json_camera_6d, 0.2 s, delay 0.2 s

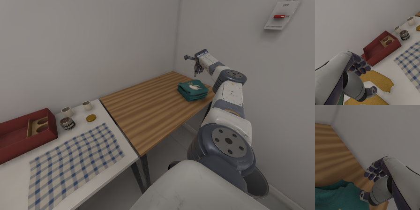R 324 -265 887, 7 64 76, 39 -72 57, 33, tips 15 22 124, 21 71 125, 4 71 125, -13 71 122, -28 74 110. L -506 217 148, -16 61 77, 60 68 -41, 41, tips 15 -18 124, 21 -75 126, 4 -75 125, -12 -75 121, -28 -77 109. Base. Head -52 40. Camera 528, 0 -77 -64
{"right": {"position": [0.324, -0.265, 0.887], "rotation": [-0.918, -0.258, 0.302, 0.390, -0.723, 0.570], "gripper": 0.033, "thumb": [0.015, 0.022, 0.124], "index": [0.021, 0.071, 0.125], "middle": [0.004, 0.071, 0.125], "ring": [-0.013, 0.071, 0.122], "little": [-0.028, 0.074, 0.110]}, "left": {"position": [-0.506, 0.217, 0.148], "rotation": [0.781, -0.399, 0.481, 0.603, 0.682, -0.413], "gripper": 0.041, "thumb": [0.015, -0.018, 0.124], "index": [0.021, -0.075, 0.126], "middle": [0.004, -0.075, 0.125], "ring": [-0.012, -0.075, 0.121], "little": [-0.028, -0.077, 0.109]}, "base": [0.000, 0.000, 0.000], "head": [-0.908, 0.698]}

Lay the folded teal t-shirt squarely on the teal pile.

{"right": {"position": [0.317, -0.253, 0.917], "rotation": [-0.873, -0.313, 0.375, 0.476, -0.718, 0.508], "gripper": 0.034, "thumb": [0.015, 0.022, 0.124], "index": [0.021, 0.071, 0.125], "middle": [0.004, 0.071, 0.125], "ring": [-0.013, 0.072, 0.122], "little": [-0.028, 0.074, 0.110]}, "left": {"position": [-0.506, 0.217, 0.148], "rotation": [0.781, -0.399, 0.481, 0.603, 0.682, -0.413], "gripper": 0.042, "thumb": [0.015, -0.018, 0.124], "index": [0.021, -0.075, 0.125], "middle": [0.004, -0.075, 0.125], "ring": [-0.012, -0.075, 0.121], "little": [-0.028, -0.077, 0.109]}, "base": [0.000, 0.000, -0.001], "head": [-0.908, 0.698]}
